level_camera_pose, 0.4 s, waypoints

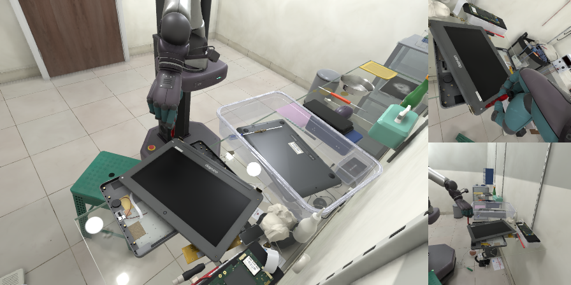R -65 414 478, -1 100 -5, -8 -5 -100, 1, tips 18 34 107, 19 55 108, 7 45 63, -11 44 56, -22 42 51. Camera 503, 8 70 71, 99 -12 0
R484603370499600495492495400001t500500500i500500500m500500500r500500500l500500500

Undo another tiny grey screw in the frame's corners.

R484604369501600495525495403000t500505498i501495497
